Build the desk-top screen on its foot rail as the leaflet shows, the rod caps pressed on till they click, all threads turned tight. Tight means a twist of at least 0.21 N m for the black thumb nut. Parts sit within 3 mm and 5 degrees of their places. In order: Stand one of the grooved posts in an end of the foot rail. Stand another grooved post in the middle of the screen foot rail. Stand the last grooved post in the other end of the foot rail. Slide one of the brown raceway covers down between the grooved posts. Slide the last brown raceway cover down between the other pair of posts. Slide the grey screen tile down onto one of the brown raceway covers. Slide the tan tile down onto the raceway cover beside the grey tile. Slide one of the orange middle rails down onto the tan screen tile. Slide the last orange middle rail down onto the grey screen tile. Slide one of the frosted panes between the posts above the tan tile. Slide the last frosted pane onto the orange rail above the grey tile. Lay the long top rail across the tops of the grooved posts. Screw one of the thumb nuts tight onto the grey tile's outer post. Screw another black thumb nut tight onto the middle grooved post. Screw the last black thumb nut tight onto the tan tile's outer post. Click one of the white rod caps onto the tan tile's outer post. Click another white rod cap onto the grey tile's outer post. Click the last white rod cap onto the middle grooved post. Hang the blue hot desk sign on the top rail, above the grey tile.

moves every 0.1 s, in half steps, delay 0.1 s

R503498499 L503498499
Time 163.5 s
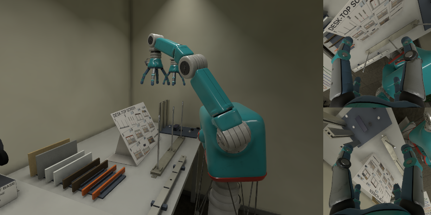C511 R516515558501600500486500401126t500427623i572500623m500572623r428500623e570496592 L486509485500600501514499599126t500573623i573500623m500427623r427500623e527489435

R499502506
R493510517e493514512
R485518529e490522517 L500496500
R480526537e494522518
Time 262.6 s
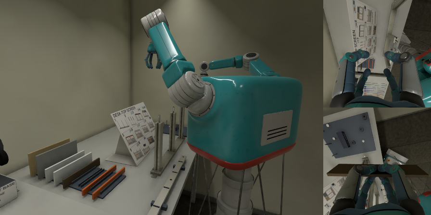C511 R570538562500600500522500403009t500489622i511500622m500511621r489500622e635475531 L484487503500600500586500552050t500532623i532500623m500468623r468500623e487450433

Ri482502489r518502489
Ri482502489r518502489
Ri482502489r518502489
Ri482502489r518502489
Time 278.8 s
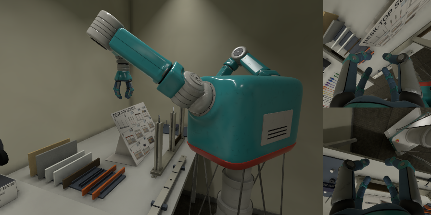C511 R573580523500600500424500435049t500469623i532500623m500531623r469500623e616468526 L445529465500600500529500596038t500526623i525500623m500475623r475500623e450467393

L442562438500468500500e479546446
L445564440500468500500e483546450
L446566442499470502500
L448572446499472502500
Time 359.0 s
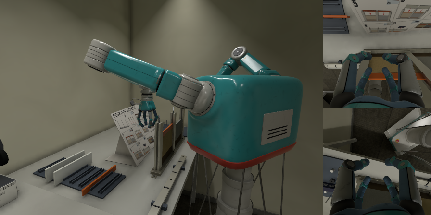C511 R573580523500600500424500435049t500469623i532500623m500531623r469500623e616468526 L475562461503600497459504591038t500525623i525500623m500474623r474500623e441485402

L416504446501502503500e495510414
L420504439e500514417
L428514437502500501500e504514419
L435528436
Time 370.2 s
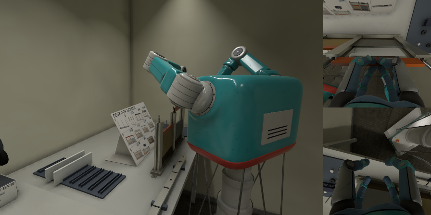C511 R573580524500600500424500435049t500469623i532500623m500531623r469500623e616468526 L523547522502600498457503590009t500511621i512500621m500489621r489500621e487486460

L502508497
L501504498
L501500498
hold
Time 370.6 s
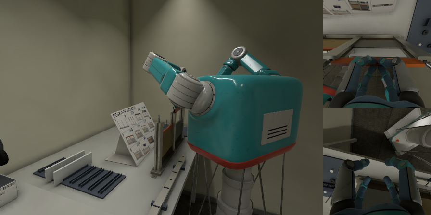C511 R573580524500600500424500435049t500469623i532500623m500531623r469500623e616468526 L523549522502600498457503590009t500511621i512500621m500489621r489500621e486487461

hold
L501510498m501520488r518501489
L501528498m501520488r518501489
L501544498m501520488r518501489
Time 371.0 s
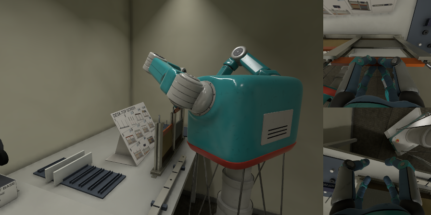C511 R573580523500600500424500435049t500469623i532500623m500531623r469500623e616468526 L523550522502600498457503590009t500511621i512500621m500489621r489500621e486488461

L501552498i477501483m501520487r518501489
L502550497
L501540498
L501528498
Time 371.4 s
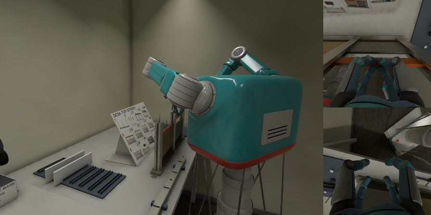C511 R573580524500600500424500435049t500469623i532500623m500531623r469500623e616468526 L523561522502600498457503590009t500511621i512500621m500489621r489500621e486493462

L503518499
L501510498
hold
L501496498
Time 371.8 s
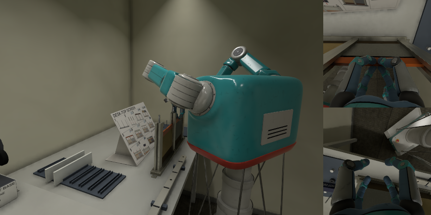C511 R573580524500600500424500435049t500469623i532500623m500531623r469500623e616468526 L523566522502600498457503590009t500511621i512500621m500489621r489500621e486496463

hold
hold
hold
L501498498i477501483m501520487r518501489
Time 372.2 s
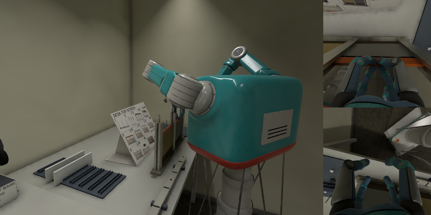C511 R573580524500600500424500435049t500469623i532500623m500531623r469500623e616468526 L523566522502600498457503590009t500511621i512500621m500489621r489500621e486496463

L501502498i477501483m501520487r518501489
L501506498i477501483m501520487r518501489
L501506498i477501483m501520487r518501489
L501506498i477501483m501520487r518501489
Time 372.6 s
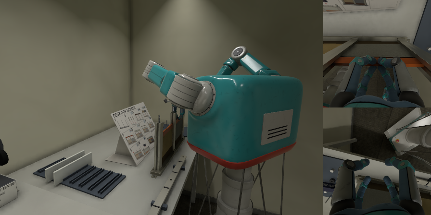C511 R573580524500600500424500435049t500469623i532500623m500531623r469500623e616468526 L523568522502600498457503590009t500511621i512500621m500489621r489500621e486497463

L501496498i477501483m501520487r518501489
Li477501483m501520487r518501489
Li477501483m501520487r518501489
Li477501483m501520487r518501490
Li477501483m501520487r518501490
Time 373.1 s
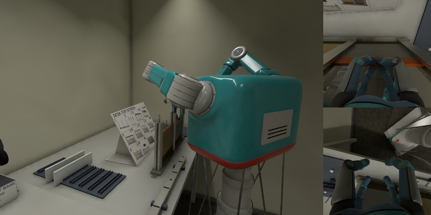C511 R573580524500600500424500435049t500469623i532500623m500531623r469500623e616468526 L523568522502600498457503590009t500511621i512500621m500489621r489500621e486497463

Li477501483m501520487r518501490
Lt500486491i477501484m501519488r517501490
Lt500493496i488501493m501510495r509501496
Lt500501500i501500500m500500501r499500500
Lt500502500i502500500m500498500r498500500
L501498498t500502500i503500500m500497500r497500500
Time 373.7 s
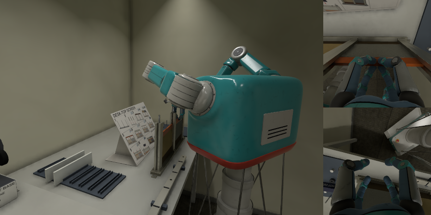C511 R573580523500600500424500435049t500469623i532500623m500531623r469500623e616468526 L523568522502600498457503590011t500513622i513500621m500488622r487500622e486497463

Lt500503500i503500500m500496500r497500500
Li503500500m500497500r497500500
Lt500503500m500497500
Lt500503500r497500500
Lt500503501i502500501m500497501r497500501
Lt500503501i503500501m500497501r497500501
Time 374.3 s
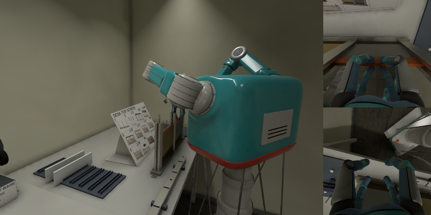C511 R573580524500600500424500435049t500469623i532500623m500531623r469500623e616468526 L523568522502600498457503590024t500519623i518500622m500482622r482500622e486497463

Li503500502r497500501
Lm500498501
Lt500501500i502500501
hold
Lt500501500i501500500m500498500r499500500
L501482498t500505500i505500500m500494500r494500500
L501458498t500505500i505500500
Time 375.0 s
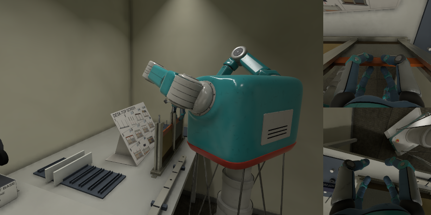C511 R573580524500600500424500435049t500469623i532500623m500531623r469500623e616468526 L523568522502600498457503590028t500521623i521500623m500479623r479500623e486497463

L487438490
L469426474
L449424461
L436432451
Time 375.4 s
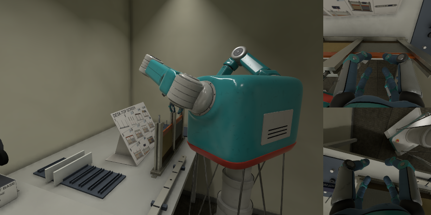C511 R573580524500600500424500435049t500469623i532500623m500531623r469500623e616468526 L518554519502600498457502590038t500525623i525500623m500474623r474500623e482490459

L428450446500502500500
L421472442
L417486437
L415492436
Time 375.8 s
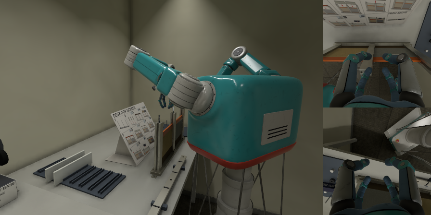C511 R573580524500600500424500435049t500469623i532500623m500531623r469500623e616468526 L501545506502600499458502591038t500525623i526500623m500474623r474500623e467482447

L415494436
L415496436
L415494436e453494421
L415494436502502501500
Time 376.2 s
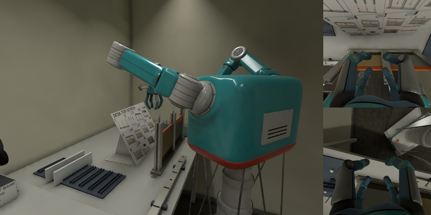C511 R573580524500600500424500435049t500469623i532500623m500531623r469500623e616468526 L482545492502600499458502591038t500525623i526500623m500474623r474500623e453481430

L417494437
L415496436
L414494437
L414494437499500502500
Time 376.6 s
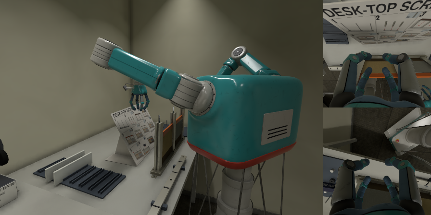C511 R573580523500600500424500435049t500469623i532500623m500531623r469500623e615468526 L463544479501600500459501591038t500525623i526500623m500474623r474500623e444482412

L415494436
L417494437
L417494437e496504432
L415494436500502500500e500504437
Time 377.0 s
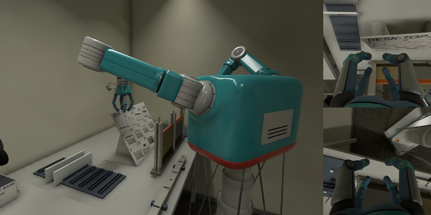C511 R573580523500600500424500435049t500469623i532500623m500531623r469500623e615468526 L444544465501600499459501591038t500525623i526500623m500474623r474500623e441484395

L416500438e500510442
L417512437e499514451
L422532443e500514461
L433556449501500503500
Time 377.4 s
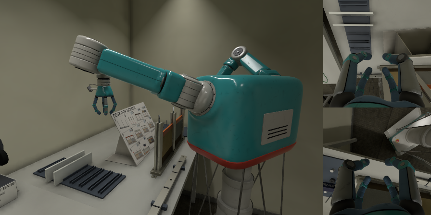C511 R573580523500600500424500435049t500469623i532500623m500531623r469500623e615468526 L423547450501600499460501591038t500525623i526500623m500474623r474500623e441487380

L442570456
L447578460
L451582462500502500500
L450584463
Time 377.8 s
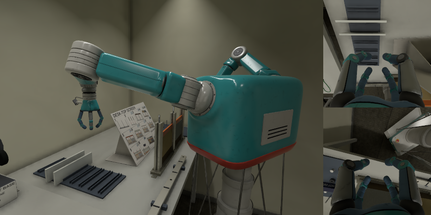C511 R573580523500600500424500435049t500469623i532500623m500531623r469500623e616468526 L412562442500600500460500592038t500525623i526500623m500474623r474500623e440491377

L453580465
L458572466
L465558472
L474546478
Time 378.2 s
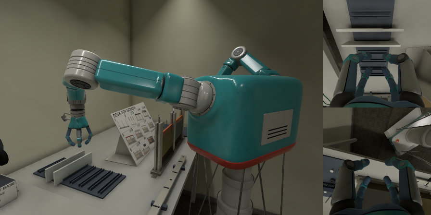C511 R573580523500600500424500435049t500469623i532500623m500531623r469500623e616468526 L402580434501600499460501592038t500525623i526500623m500474623r474500623e438497378

L480532483
L487524487
L492514493
hold
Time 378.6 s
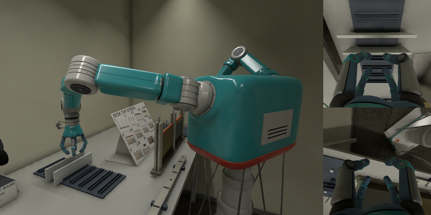C511 R573580523500600500424500435049t500469623i532500623m500531623r469500623e616468526 L398587431500600500460501592038t500525623i526500623m500474623r474500623e437501380

hold
L501496498
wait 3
L501518498
L503536499502500501500
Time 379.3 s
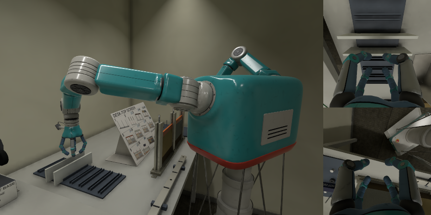C511 R573580523500600500424500435049t500469623i532500623m500531623r469500623e616468526 L397587431500600500460500592038t500525623i526500623m500474623r474500623e437501380

L503542499e496514514
L501538498e496512519
L500530500e496516514
L503524499e498514508
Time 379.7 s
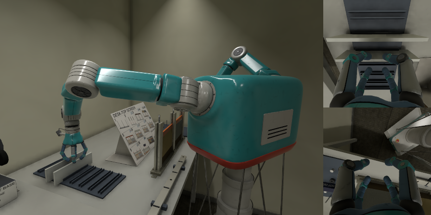C511 R573580523500600500424500435049t500469623i532500623m500531623r469500623e616468526 L397596431500600500460500592038t500525623i526500623m500474623r474500623e436504383

L501516498500498500500
L501510498
hold
hold
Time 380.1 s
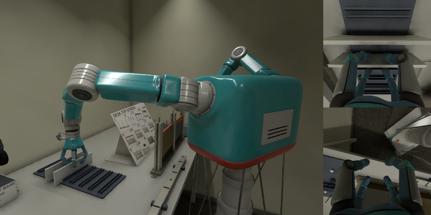C511 R573580523500600500424500435049t500469623i532500623m500531623r469500623e616468526 L398601431500600500460500591038t500525623i526500623m500474623r474500623e436507385

hold
Lt500492500i491500500m500508500r508500500
Lt500489500i488500500m500511500r511500500
Lt500489500i488500500m500512500r511500500
Lt500497499i495500498m500505498r504500498
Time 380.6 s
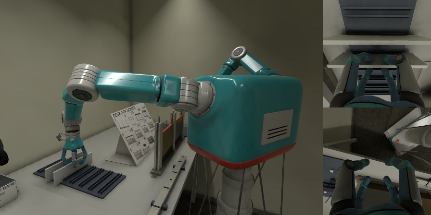C511 R573580523500600500424500435049t500469623i532500623m500531623r469500623e616468526 L398601431500600500460500591027t500519623i520500624m500479623r479500623e436507385

Lt500491496i486500493m500513494r513500494
Lt500498499i496500498m500503499r502500499
Lt500492497i488500495m500512495r511500496
Lt500487493i479500488m500520488r519500489
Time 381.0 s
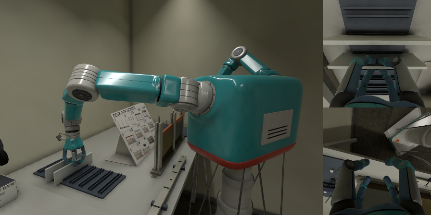C511 R573580523500600500424500435049t500469623i532500623m500531623r469500623e616468526 L398601431500600500460500591012t500513622i512500622m500487622r487500621e436507385

Lt500484490i475500483m500524484r523500485
hold
Lt500486491
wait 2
L502484501
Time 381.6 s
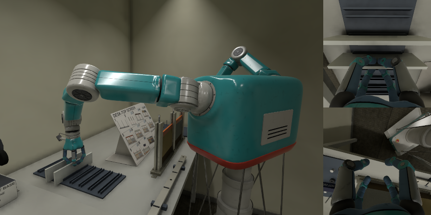C511 R573580523500600500424500435049t500469623i532500623m500531623r469500623e616468526 L397601431500600500460500592009t500511621i511500622m500489621r488500621e436507385

L503470499
L505456499
L511444502
L518426506
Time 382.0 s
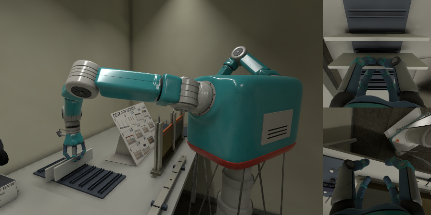C511 R573580523500600500424500435049t500469623i532500623m500531623r469500623e616468526 L398594431500600500460500591009t500511621i511500622m500489621r488500621e436504383

L523410509
L527402509
L527402509
L527400509
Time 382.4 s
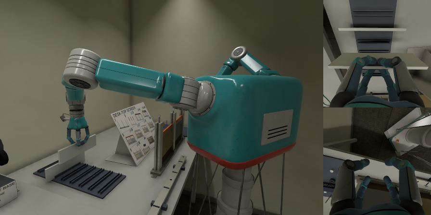C511 R573580523500600500424500435049t500469623i532500623m500531623r469500623e616468526 L404575433500600501460499591009t500511621i511500622m500489621r488500621e439496376

L527400509
L529400510
L529400510
L532402509
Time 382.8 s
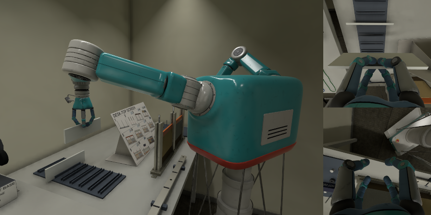C511 R573580523500600500424500435049t500469623i532500623m500531623r469500623e616468526 L410554436500600500460500592009t500511621i511500622m500489621r488500621e441491371

L540408512e508476498
L558426520
L577446527
L588468529
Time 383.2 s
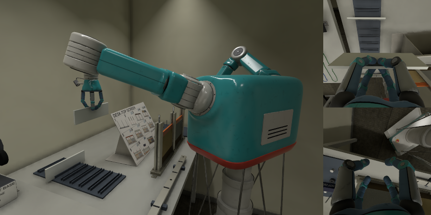C511 R573580523500600500424500435049t500469623i532500623m500531623r469500623e615468526 L420536439500600501460500591009t500511621i511500622m500489621r488500621e443486370

L593482532500498500500
L597488532
L597490532
L595490533e500480535
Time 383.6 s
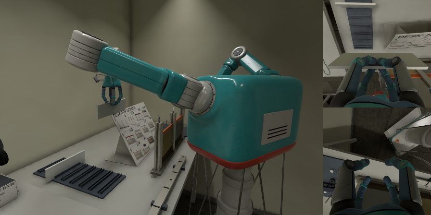C511 R573580523500600500424500435049t500469623i532500623m500531623r469500623e615468526 L441533446500600500459500591009t500511621i511500622m500489621r488500621e443484373

L595488533
L597488532
L597490532t500487492i475499482m501523484r521499486
L595490533500498500500i475499482m501523484r521499486
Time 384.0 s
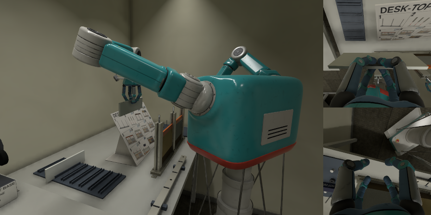C511 R573580523500600500424500435049t500469623i532500623m500531623r469500623e616468526 L462531454500600500459500591009t500511621i511500622m500489621r488500621e443480382

L595488533i475499482m501523484r521499486
L596490531i475499482m501523484r521499486e518470571
L596490531i475499482m501523484r521499486e523468574
L596490531i475499482m501523484r521499486e529472577
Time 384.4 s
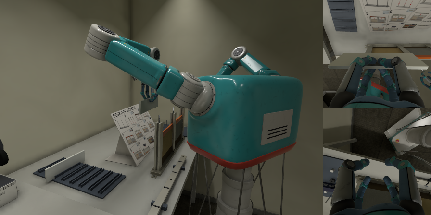C511 R573580523500600500424500435049t500469623i532500623m500531623r469500623e616468526 L483529461499600500458500591009t500511621i511500622m500489621r488500621e445474397

L591494531i475499482m501523484r521499486e532476575
L570506523i475499482m501523484r521499486e527486560
L547518514i475499482m502523484r521499486e517496545
L526526506i475499482m502523484r521499486e507504527
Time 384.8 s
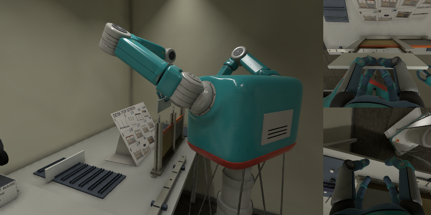C511 R573580524500600500424500435049t500469623i532500623m500531623r469500623e616468526 L500530467499600500458500591009t500511621i511500622m500489621r488500621e452469413

L511526502i475499482m502523484r521499486
L503522499i475499482m502523484r521499486
L501514498i475499482m502523484r521499486
L501506498i475499482m502523484r521499486
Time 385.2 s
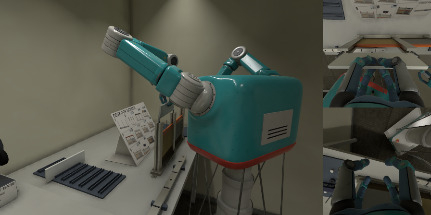C511 R573580524500600500424500435049t500469623i532500623m500531623r469500623e616468526 L503536468500600500458500591009t500511621i511500622m500489621r488500621e453471418

Li475499482m502523484r521499486
Li475499482m502523484r521499486
Li475499482m502523485r521499487
Li475499482m502523485r521499487
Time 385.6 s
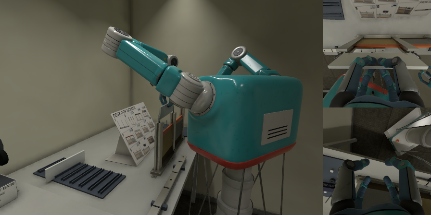C511 R573580523500600500424500435049t500469623i532500623m500531623r469500623e616468526 L503537468500600500458500591009t500511621i511500622m500489621r488500621e452471418

Li475499482m502523485r521499487
Li475499482m502523484r521499486
Lt501487493i475499482m502523484r521499486
Li475499482m502523484r521499486
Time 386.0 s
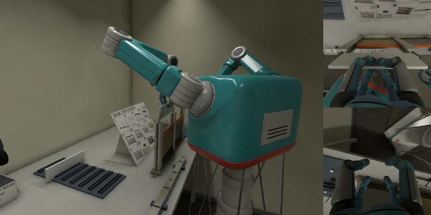C511 R573580523500600500424500435049t500469623i532500623m500531623r469500623e616468526 L503537468500600500458500591009t500511621i511500622m500489621r489500621e452471418

Li475499481m502523484r521499486
Li475499482m502523484r521499486
L501498498t501488492i476499483m502522485r520499487
L501502498499498497500t501488493i477499484m502521486r519498488
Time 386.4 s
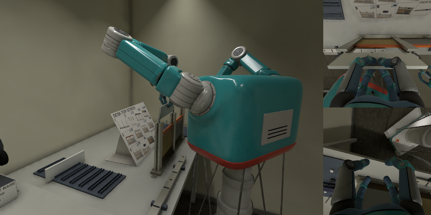C511 R573580523500600500424500435049t500469623i532500623m500531623r469500623e616468526 L503537468500600500458500591009t500511622i511500622m500489621r489500621e452471418

L501506498498498496500t501489493i477498484m502520486r519498488
L501508498t501489493i477498484m502521486r519498488
L504508498498500499500t501489493i477498484m502521486r519498488
L504506498t501488493i476498483m503521486r519498488
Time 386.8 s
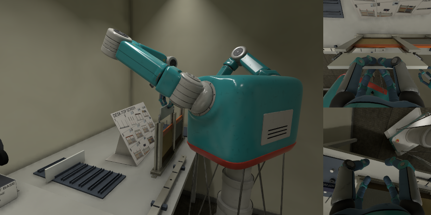C511 R573580523500600500424500435049t500469623i532500623m500531623r469500623e616468526 L503539468501600499457502590009t500511621i511500622m500489621r489500621e452472418

L501506498t501488493i476498483m503522485r520498487
L501508498i475498482m503522485r520498487
L501508498t501488493i475498482m503522485r520498487
L501506498t501488493i476498483m503522485r520498487
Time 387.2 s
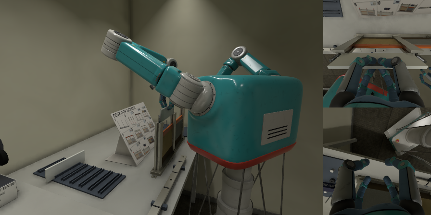C511 R573580523500600500424500435049t500469623i532500623m500531623r469500623e616468526 L503541468502600498457502590009t500511621i511500622m500489621r489500621e452473419

L501506498t501488493i476498483m503522485r520498487
Lt501488493i476498483m503522485r520498487
Lt501488493i476498483m503522485r520498487
Lt501488493i476498483m503522485r520498487
